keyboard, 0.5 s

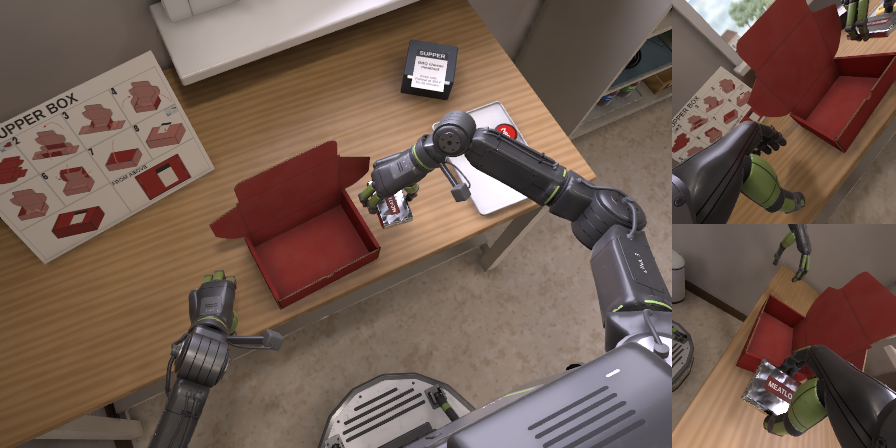R 117 992 457, 1 100 0, -96 1 -26, 65, tips 15 4 125, 23 83 126, 6 84 125, -10 42 56, -22 41 51. L -188 968 226, -2 100 6, 12 6 -99, 73, tips 15 -3 124, 21 -90 125, 4 -91 125, -12 -91 122, -27 -91 109. Base. Camera 1885, 1 92 38, 100 -1 0

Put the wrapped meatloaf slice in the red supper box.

R> a103 f11 s52 q9 x15 L> x1
